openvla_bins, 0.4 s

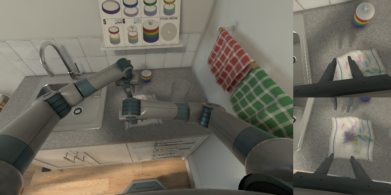R -65 128 749, -2 33 94, 100 -7 5, 65. L -114 -41 875, -1 41 91, 100 -5 4, 44. Base. Head -5 52. Camera 1661, 0 -61 -79

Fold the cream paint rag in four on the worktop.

107 139 142 107 128 125 124 115 145 139 108 124 119 88 128 128 128 128 128
